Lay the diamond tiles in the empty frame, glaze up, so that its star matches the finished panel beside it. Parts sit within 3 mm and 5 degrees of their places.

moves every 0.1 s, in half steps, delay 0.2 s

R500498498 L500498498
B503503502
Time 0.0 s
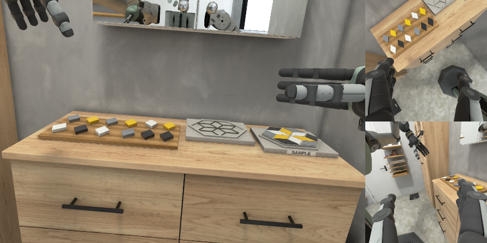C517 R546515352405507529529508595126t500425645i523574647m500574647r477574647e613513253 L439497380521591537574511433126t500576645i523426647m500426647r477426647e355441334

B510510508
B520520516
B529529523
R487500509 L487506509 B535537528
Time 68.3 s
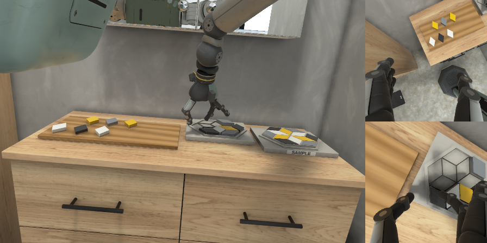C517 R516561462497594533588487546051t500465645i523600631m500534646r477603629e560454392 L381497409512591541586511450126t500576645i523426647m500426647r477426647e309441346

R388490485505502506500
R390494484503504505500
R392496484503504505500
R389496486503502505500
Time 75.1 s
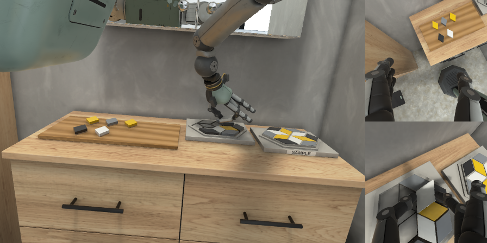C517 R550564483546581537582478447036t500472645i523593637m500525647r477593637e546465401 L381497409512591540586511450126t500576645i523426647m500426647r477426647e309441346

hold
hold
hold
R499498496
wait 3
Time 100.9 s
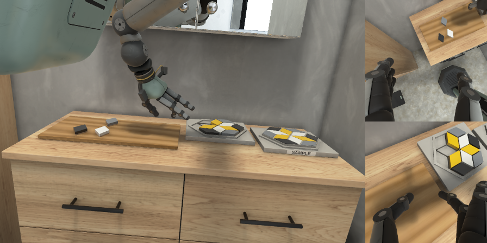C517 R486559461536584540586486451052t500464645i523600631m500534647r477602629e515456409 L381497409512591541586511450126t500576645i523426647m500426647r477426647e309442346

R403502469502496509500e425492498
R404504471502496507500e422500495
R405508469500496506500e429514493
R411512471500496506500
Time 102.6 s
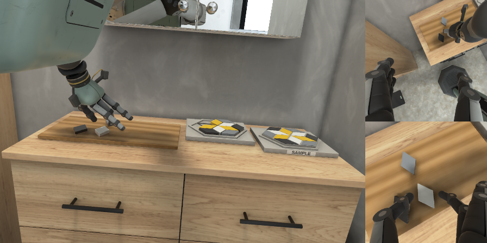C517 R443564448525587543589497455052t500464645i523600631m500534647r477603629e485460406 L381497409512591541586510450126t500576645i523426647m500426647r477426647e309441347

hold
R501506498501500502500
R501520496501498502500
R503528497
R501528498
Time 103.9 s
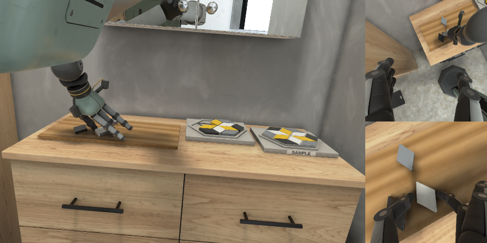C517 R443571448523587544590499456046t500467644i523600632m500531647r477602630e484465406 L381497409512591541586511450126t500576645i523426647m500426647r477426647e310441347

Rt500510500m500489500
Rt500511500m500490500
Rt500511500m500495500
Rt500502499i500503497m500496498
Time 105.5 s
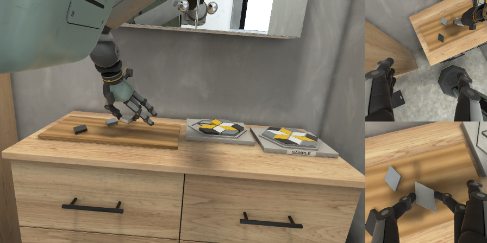C517 R467561458516588545598492480036t500470645i523585642m500524646r477592638e512451409 L381497409512591541586511450126t500576645i523426647m500426647r477426647e309442347

R604492537498470493500t500507499i500497502m500489498r500497502e615514478
R605492540498470493500t500508499i500495503m500488497r500496503e604510473
R605494540498470493500t500509498i500495502m500487496r500495503e595512468
R605496540498468493500i500496502r500497502e586510465
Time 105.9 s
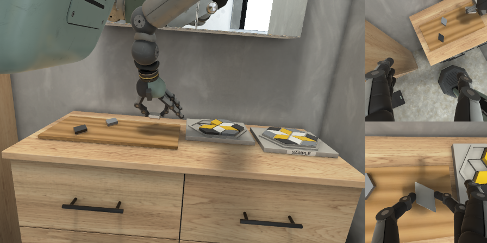C517 R490559467510588546599487502035t500470645i523582643m500523647r477590640e536452404 L381497409512591541586510450126t500576645i523426647m500426647r477426647e309442346

R606498538498468493500r500499500
R603500539500470494500r500499500
R599502538500470494500
R594504535500470492500i500499500r500496502
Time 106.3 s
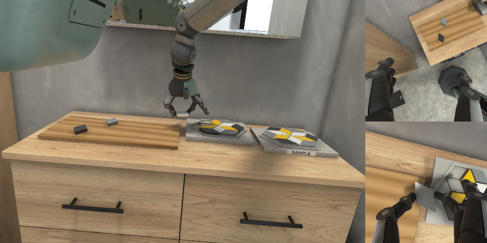C517 R513559476504589546595483525035t500471645i523579645m500523647r477586641e552452397 L381497409512591541586511450126t500576645i523426647m500426647r477426647e309442346

R577506527500472494500r500495502
R561510520502478494500
R538512512501486496500t500507498m500489497r500496502
R515514505t500504499i500501500m500493498
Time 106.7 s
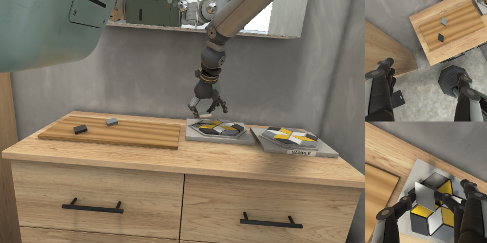C517 R530561483499589546587478544035t500471645i523577645m500523647r477581644e558454393 L381497409512591540586511450126t500576645i523426647m500426647r477426647e309442346

R502512499i500505498m500495498r500502499
Ri500507497r500505497
Rt500504499i500507496r500506497
Ri500506497m500494499r500506497
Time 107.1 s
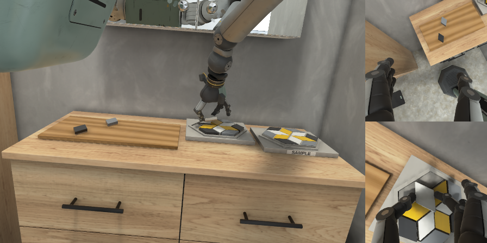C517 R532564484498589546586478546036t500470645i523581644m500524646r477581643e558455393 L381497409512591540586511450126t500576645i523426647m500426647r477426647e309442346

hold
hold
hold
R498498499
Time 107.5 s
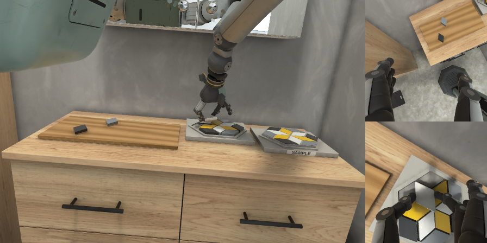C517 R532564484498589546586478546036t500470645i523587641m500524647r477587641e558455393 L381497409512591541586511450126t500576645i523426647m500426647r477426647e309442346

hold
R499498498
hold
Ri500501499r500501499
hold
R501502498502500501500
R502508499
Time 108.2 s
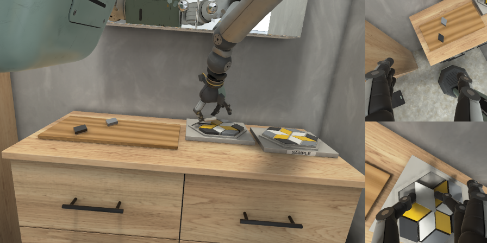C517 R532564484498589546586478546036t500470645i523588640m500524647r477587640e558455394 L381497409512591540586511450126t500576645i523426647m500426647r477426647e309442346

R503514497502502499500
R503516497
R503514497
R501510498
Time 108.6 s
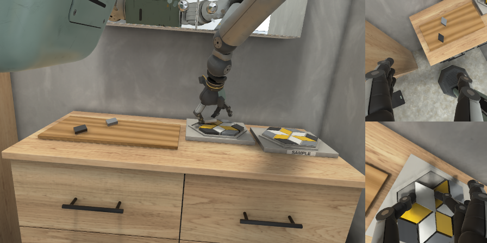C517 R532567484499588547586477545036t500470645i523588640m500524647r477588640e558457394 L381497409512591540586511450126t500576645i523426647m500426647r477426647e309442346

R496504501
R491500503
hold
hold
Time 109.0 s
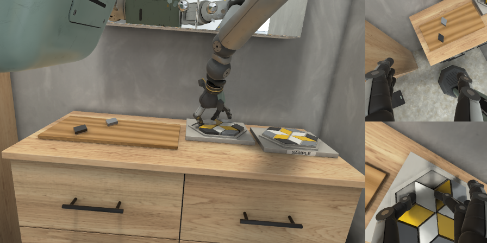C517 R531569484499588548586477545036t500471645i523588640m500524647r477588640e557459395 L381497409512591541586511450126t500576645i523426647m500426647r477426647e309442346

Ri500499501m500492498r500499501
Rt500505499i500497502m500490497r500497502
Rt500504499m500492498
Rt500501500i500499500m500497500r500499500
Rt500499500i500502499m500501500r500502499
hold
Rt500498500i500502499m500501500r500502499
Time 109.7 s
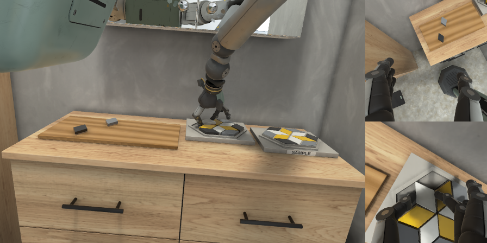C517 R531569484499588548586477545036t500471645i523586641m500525647r477585641e557459395 L381497409512591541586511450126t500576645i523426647m500426647r477426647e309442347

Rm500501500
Rt500495500m500503500
hold
Rt500495500m500502500
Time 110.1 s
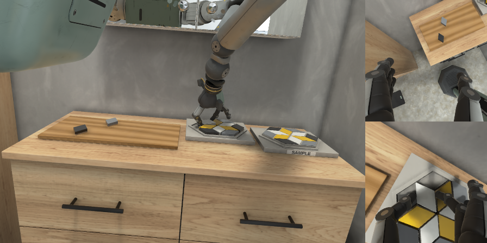C517 R531569485499588548586477545039t500470644i523588640m500527647r477588640e557459395 L381497409512591540586511450126t500576645i523426647m500426647r477426647e309442346

Rt500495501
R501498498
R501486498
R497472497t500495500m500501500
R476466495499500502500t500496500i500506496m500505500r500507496
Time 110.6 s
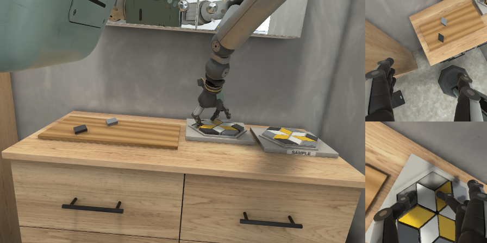C517 R531568484499588547586477545046t500465645i523588640m500529647r477588640e557458395 L381497409512591540586511450126t500576645i523426647m500426647r477426647e309442346

R448472491499500504500t500499500i500510493r500510493
R423476492498500506500t500501500i500511492r500511492
R407480489498502506500t500502500i500509493r500505496
R402484487498502506500i500506495r500504496
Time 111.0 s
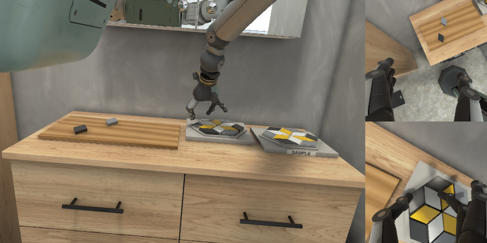C517 R521562483496588547587480545052t500463645i523596634m500533647r477596635e555454396 L381497409512591541586511450126t500576645i523426647m500426647r477426647e309442346

R402488487498502506500r500504497
R402492485498502508500r500504496
R402494485498500508500i500501499r500504496e449500524
R402494487498500508500
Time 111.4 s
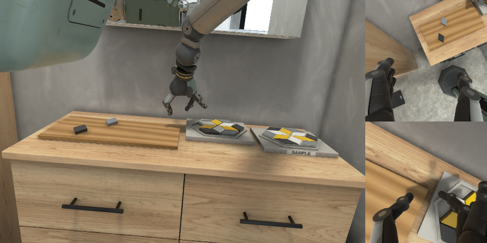C517 R499559481493589546589484544052t500464645i523602630m500533647r477598633e547454400 L381497409512591540586511450126t500576645i523426647m500426647r477426647e309441347

R403496488498502506500r500504496
R404500486498502506500r500504496
R403502488500500508500
R403504488500500508500
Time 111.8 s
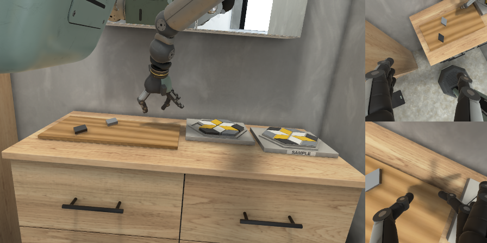C517 R477559478489589544590489543052t500464645i523602629m500533647r477597634e534455405 L381497409512591541586511450126t500576645i523426647m500426647r477426647e309442347

R406508486498502506500
R408510487498502506500r500504497
R418514488498502508500
R438514490
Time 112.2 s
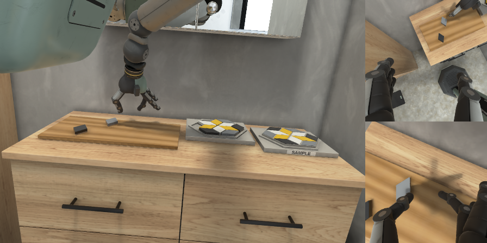C517 R455561476485589543590494543052t500464645i523602629m500533647r477597634e521459409 L381497409512591541586511450126t500576645i523426647m500426647r477426647e309442347

R459514492499500504500r500504496
R480506496
Rr500504497
hold
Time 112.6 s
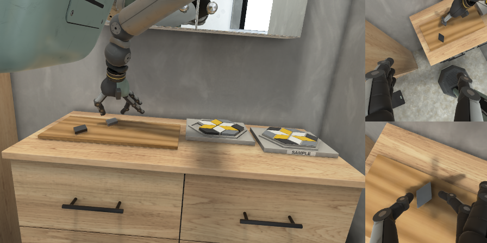C517 R445564475483589542591498542052t500464645i523602629m500533647r477599632e513462409 L381497409512591540586510450126t500576645i523426647m500426647r477426647e309441347

hold
hold
hold
hold
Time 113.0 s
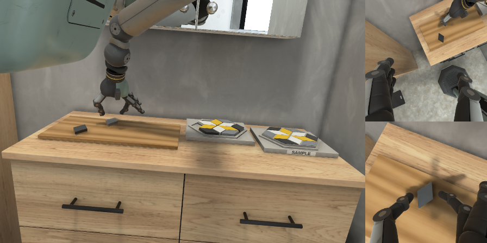C517 R445564475483589542591498542052t500464645i523602629m500533647r477603629e513462409 L381497409512591541586510450126t500576645i523426647m500426647r477426647e309442347

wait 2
R503512497502502501500
R502526494
R500530494
R501526496t500502500m500498500
